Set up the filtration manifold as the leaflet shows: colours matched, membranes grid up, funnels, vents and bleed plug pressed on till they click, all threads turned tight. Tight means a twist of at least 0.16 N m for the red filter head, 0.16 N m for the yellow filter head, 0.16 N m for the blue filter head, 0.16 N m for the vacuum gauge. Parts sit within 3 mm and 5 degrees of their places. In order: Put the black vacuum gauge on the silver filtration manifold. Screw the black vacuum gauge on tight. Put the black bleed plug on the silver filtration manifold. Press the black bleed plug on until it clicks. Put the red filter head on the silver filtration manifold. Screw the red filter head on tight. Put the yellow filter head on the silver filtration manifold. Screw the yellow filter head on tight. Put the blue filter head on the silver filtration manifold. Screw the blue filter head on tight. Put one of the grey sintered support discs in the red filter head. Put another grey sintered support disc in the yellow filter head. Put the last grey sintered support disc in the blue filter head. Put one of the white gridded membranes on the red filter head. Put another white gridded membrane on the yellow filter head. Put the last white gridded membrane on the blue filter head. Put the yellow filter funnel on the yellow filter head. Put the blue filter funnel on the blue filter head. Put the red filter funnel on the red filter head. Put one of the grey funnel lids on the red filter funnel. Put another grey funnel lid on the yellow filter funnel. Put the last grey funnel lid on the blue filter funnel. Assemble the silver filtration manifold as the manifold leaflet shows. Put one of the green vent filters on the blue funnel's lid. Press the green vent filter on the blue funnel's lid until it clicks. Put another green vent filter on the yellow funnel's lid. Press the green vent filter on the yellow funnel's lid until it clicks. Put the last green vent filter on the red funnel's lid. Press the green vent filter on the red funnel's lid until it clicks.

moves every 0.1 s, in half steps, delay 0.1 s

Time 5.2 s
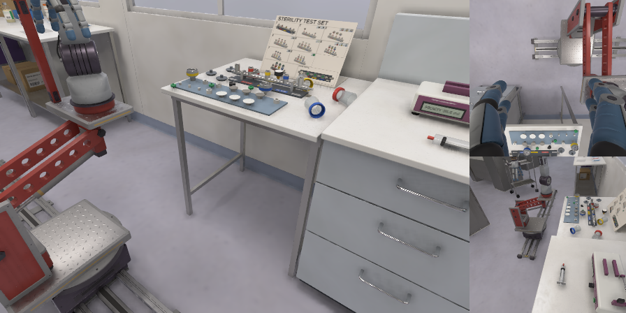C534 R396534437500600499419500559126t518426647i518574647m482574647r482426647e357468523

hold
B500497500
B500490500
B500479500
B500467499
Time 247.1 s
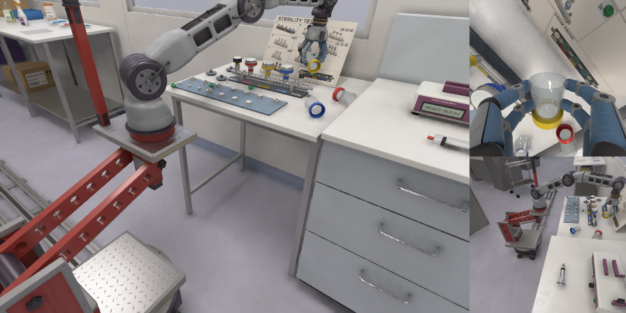C534 R581581575480597512594516532049t519468646i518533646m482528646r482471646e511526522

R407438497551480554500
R418454497551484543500
R430470498550490535500
R437482499548494529500
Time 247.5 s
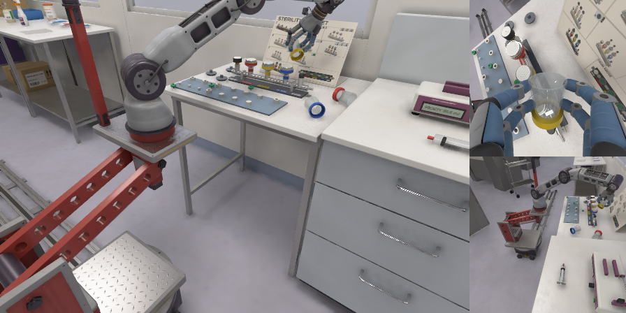C534 R565571575452581535583528548049t519468646i518533646m482528646r482471646e509515513

R444490498549496525500
R446496499550500521500
R448504499550502517500
R452508497550506515500
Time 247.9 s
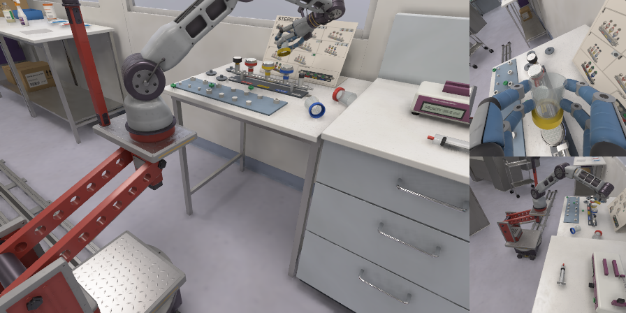C534 R553569576441557557578523558049t519468646i518533646m482528646r482471646e505507506

R456516498553510511500
R460520498555514510500
R468532498556518506500
R478538497550520503500
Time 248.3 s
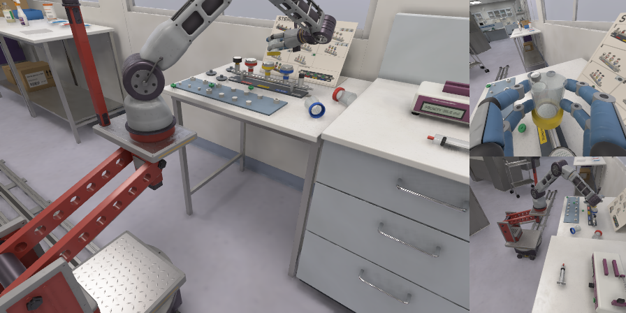C534 R544572576442528577581507558049t519468646i518533646m482528646r482471646e504504502

R488528498532514500500
hold
hold
hold
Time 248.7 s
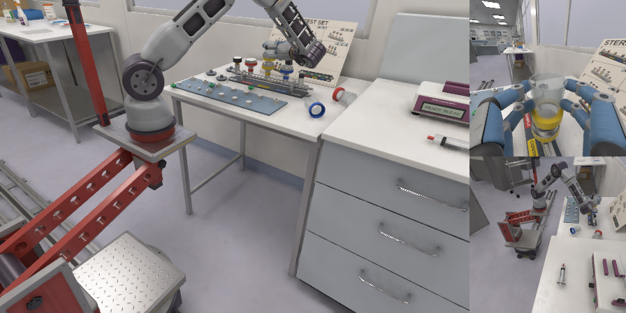C534 R542576576449512585585497552049t519468646i518533646m482528646r482471646e506506501

R496500499
R494500499498500498500
R494506499
R498512500
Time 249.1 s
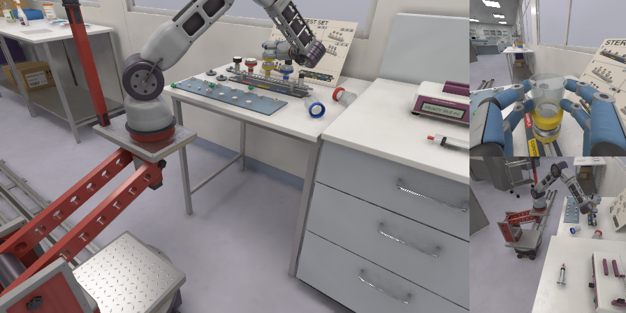C534 R541576576449513585585496552049t519468646i518533646m482528646r482471646e505505501

R500518500
R500516500
R500516500
R500514500
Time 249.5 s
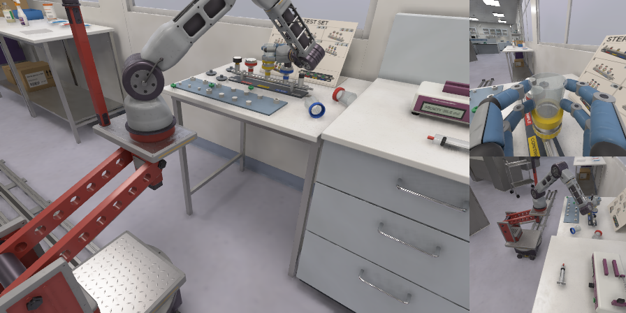C534 R541580576449513585585496552049t519468646i518533646m482528646r482471646e507507501

R500514500
R500512500
R500508500
hold
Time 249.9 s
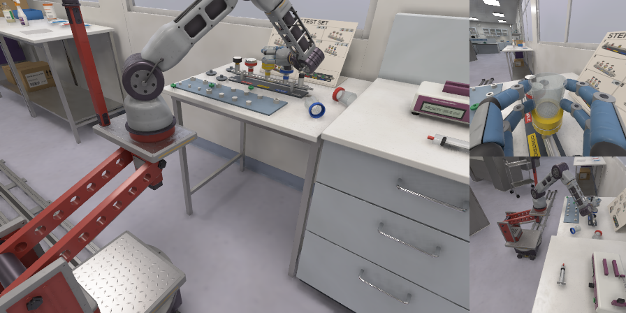C534 R541581576449513585585496552049t519468646i518533646m482528646r482471646e508508502

hold
R500506500
R500510500
R500514500
R500518500
hold
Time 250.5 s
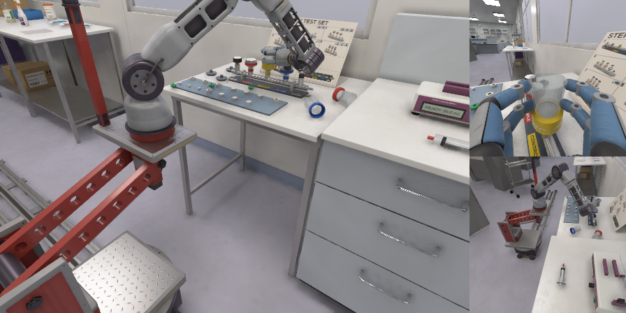C534 R541582576449513585585496552049t519468646i518533646m482528646r482471646e508509502

hold
hold
R500510500
R500504500
R500498500
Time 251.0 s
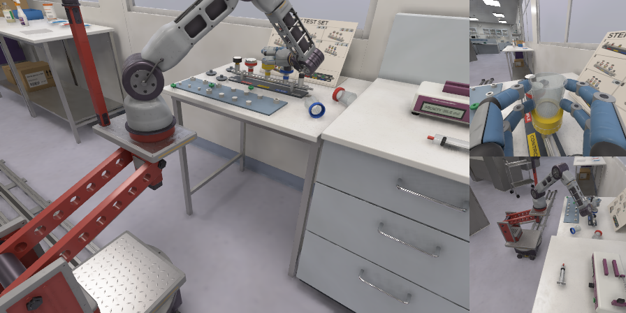C534 R541582576449513585585496552049t519468646i518533646m482528646r482471646e508509502

R500494500
R500494500
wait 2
Rt500515496i500477494m500478493r500522493
Rt501500500i500499500m500499500r500501500
Rt500499500i500501500m500501500r500499500
hold
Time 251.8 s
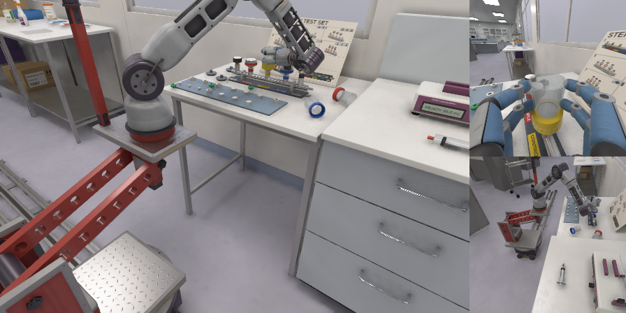C534 R541582576449513585585497552052t519467646i518534646m482529646r482469646e508508502

Rt499500500
R500498500i500501500m500501500r500500499
Rt500496500i500504500m500504500r500496500
Rt501491500i500508500m500512500r500490500
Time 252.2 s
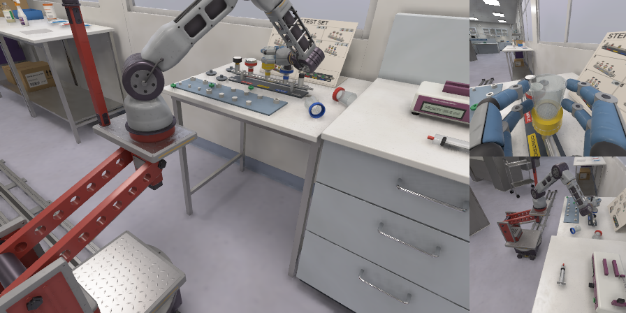C534 R541581576449513585585496552056t518465646i518537646m482531646r482467646e507508502

Rm500512500r500490500
Rt500496500i500503500m500508500r500494500
Rt500501500i500499500m500502500
hold
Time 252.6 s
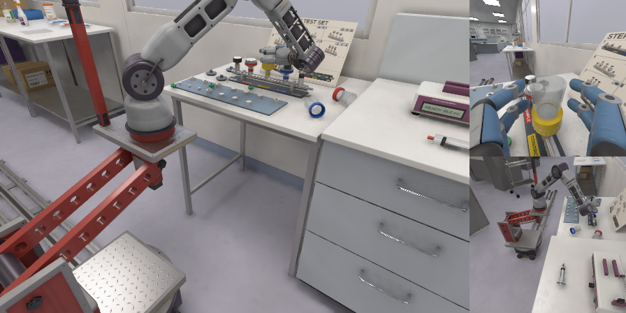C534 R541581576449513585585496552066t519459646i518541646m482541646r482459646e507508502

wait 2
R511490479496498501500t500498500i500502500m500502500r500498500
R526480457488494500500t500495500i500505500m500505500r500495500
R542472433471490502500
R547474424455484504500
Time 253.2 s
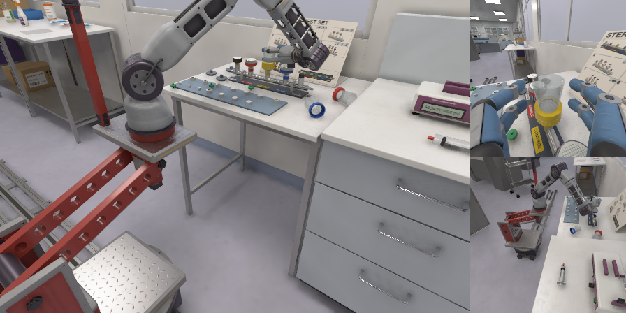C534 R546577566445523580583505556074t519455646i518545647m482545646r482455646e508507498

R553480412439482504500
R555492409427482500500
R556506403420488493500
R556520399415492486500
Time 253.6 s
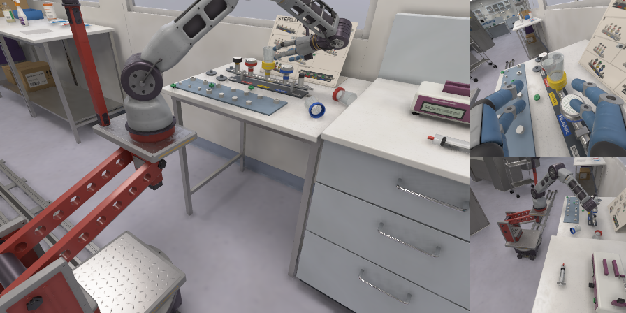C534 R556577550438553558578529556075t519454646i518546646m482546646r482454646e509508494

R557530395412498480500
R557536397411502471500
R554540401414506462500
R552542404418510454500
